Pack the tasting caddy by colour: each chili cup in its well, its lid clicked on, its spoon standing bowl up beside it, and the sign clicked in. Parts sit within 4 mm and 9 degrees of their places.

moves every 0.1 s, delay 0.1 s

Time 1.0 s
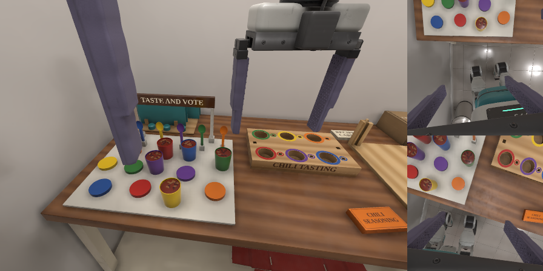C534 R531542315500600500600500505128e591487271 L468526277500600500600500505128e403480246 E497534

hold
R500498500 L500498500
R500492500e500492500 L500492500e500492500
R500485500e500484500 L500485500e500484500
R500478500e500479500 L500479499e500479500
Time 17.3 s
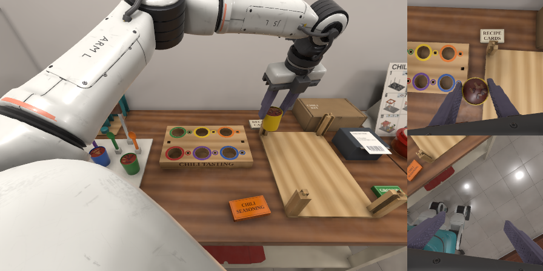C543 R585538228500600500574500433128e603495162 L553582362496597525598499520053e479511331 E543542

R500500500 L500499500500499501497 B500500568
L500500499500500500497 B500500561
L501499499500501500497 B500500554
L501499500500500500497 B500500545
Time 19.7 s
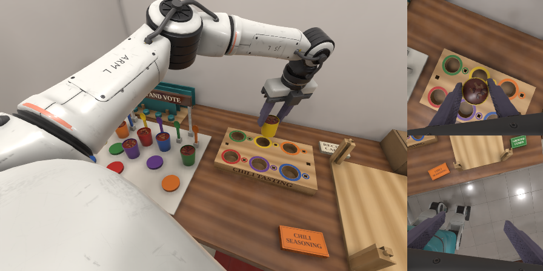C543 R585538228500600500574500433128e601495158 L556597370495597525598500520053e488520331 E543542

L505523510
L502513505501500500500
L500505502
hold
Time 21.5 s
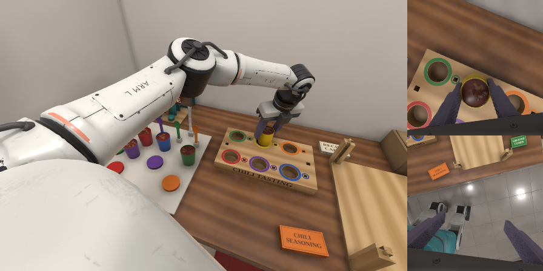C543 R585538228500600500574500433128e601495159 L559616375496597526598498521053e493533331 E543542

L498507499500500501497
L498507499499500502497
L498507499499500502497
hold
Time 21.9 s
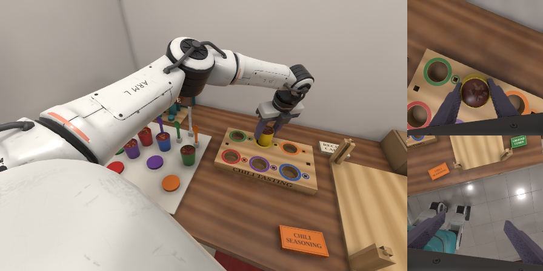C543 R585538228500600500574500433128e601495159 L559616375496596526598498521053e493533331 E543542

L498504499
L498498499499500501497
L498489500499500501497
L500479500500500501497
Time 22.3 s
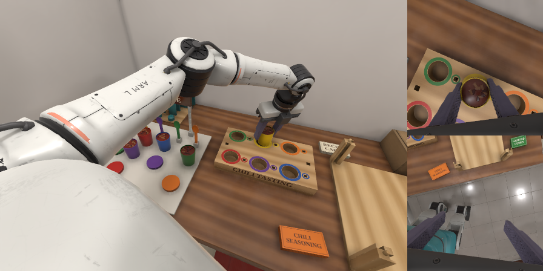C543 R585538228500600500574500433128e601495158 L558616375496597525598499521053e493533331 E543542

L500477499500500501497
L500481499500500500497
L500488500500500500497
L500495500500500500497
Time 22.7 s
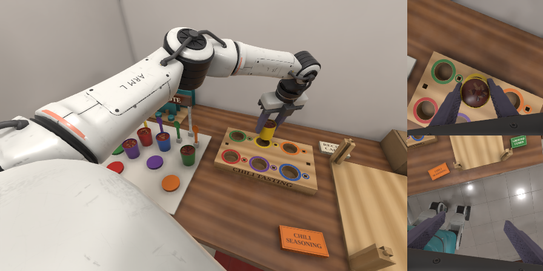C543 R585538228500600500574500433128e601495158 L558607375495597525598499521053e492528331 E543542

L500499500500500500497
L500500500500500500497
L500500500500500500497
L500502500500500501497
L500506500501500502500
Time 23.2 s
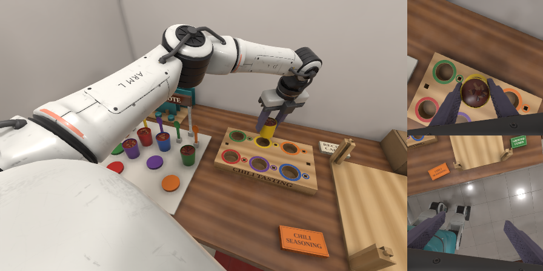C543 R585538228500600500574500433128e601495158 L558606375495597525598499521053e492528331 E543542

L500509500502500502500
L500509501501500501497
L500507501500500501497
L500503500
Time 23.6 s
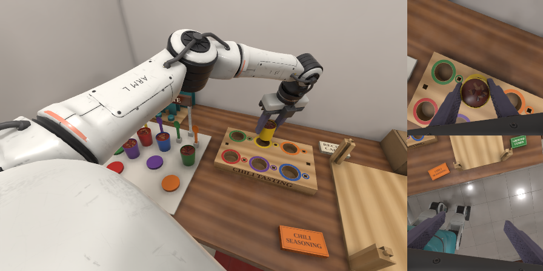C543 R585538228500600500574500433128e601495158 L558610375493596527598501521053e494530330 E543542

hold
hold
hold
L500505500
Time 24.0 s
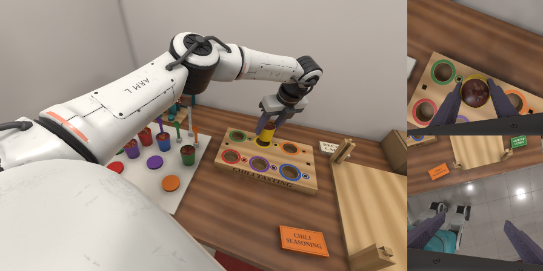C543 R585538228500600500574500433128e601495158 L558611375492596527598502521053e495531329 E543542

L500511500500500500497
L500516500500500500497
L500517500501500500497
L500516500500500500497
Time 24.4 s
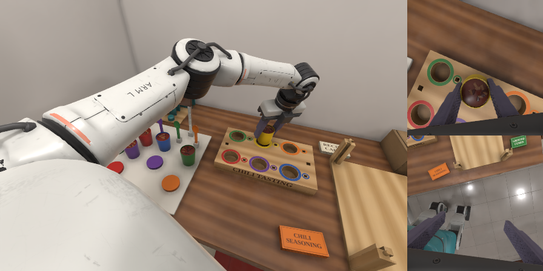C543 R585538228500600500574500433128e601495158 L558616375492596527598502521053e495533329 E543542

L501513500
L501510500
L501507500501500500497
L501504500501500500497
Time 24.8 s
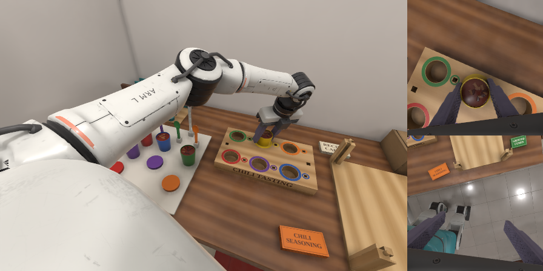C543 R585538228500600500574500433128e601495158 L558621375492596527598502521053e496537329 E543542

L500504500500500500497
L500504500499501500497
hold
L501504500500500500500
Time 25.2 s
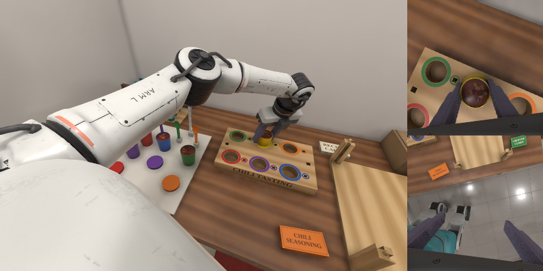C543 R585538228500600500574500433128e601495158 L558621375493596527598502520053e496537329 E543542

hold
L501504500500500500497
L501504500500500501497
L501504500500500501497
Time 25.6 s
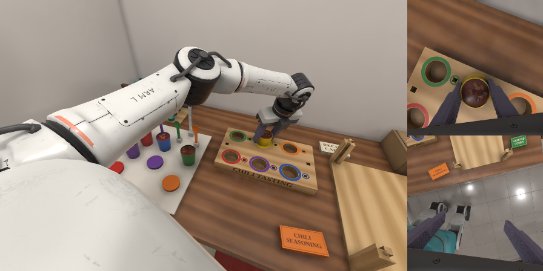C543 R585538228500600500574500433128e601495159 L558621375493596527598501521053e496537330 E543542

L501504500500500500497
L501504500499500500497
L501504500499501500497
hold
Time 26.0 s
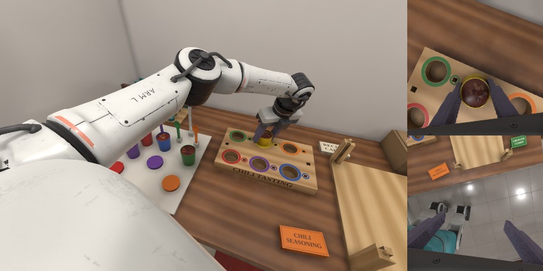C543 R585538228500600500574500433128e601495158 L558621375493596527598502521053e496537329 E543542

hold
L501498500500500501500
L501491500
L501482500
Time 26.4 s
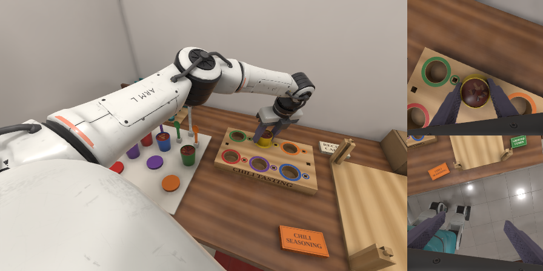C543 R585538228500600500574500433128e601495158 L558620375492596527598503521053e496536329 E543542

L500476500
L500479500
L500485500500500500497
L500492500500500500497
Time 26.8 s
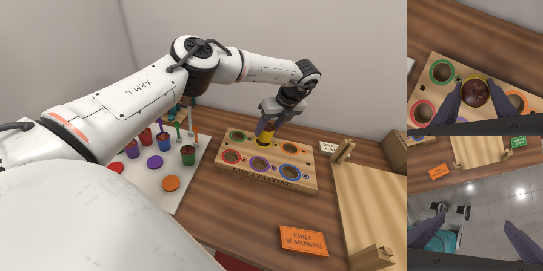C543 R585538228500600500574500433128e601495158 L558611375492596527598502521053e495531330 E543542

L500496500500500500497
L500499500500500500497
L500500500500500500497
L500500500500500500497
L500500500500500500497
L500500500500500500497
L500500499500500500497
L500499499500500500497e501496499
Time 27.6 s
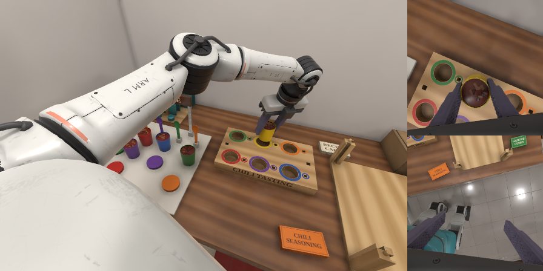C543 R585538228500600500574500433128e601495158 L558610375492596527598502521053e495531330 E543542

L500499500500500500497
L500499500500500500497
L500501500500500500497
L500505501500500500497
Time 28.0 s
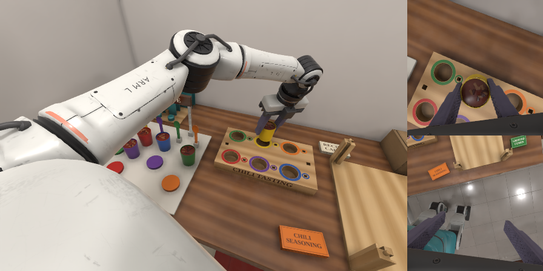C543 R585538228500600500574500433128e601495158 L558610375492596527598502521053e495530329 E543542

L500511501500500500497
L500515500500500500497
L500516500500500500497
L499516500500500500497
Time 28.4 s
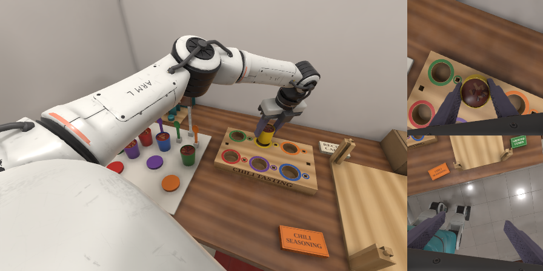C543 R585538228500600500574500433128e601495158 L558615375492596527598502521053e495533329 E543542

L500514500
L500510500
L500507500
L500503500500500500497
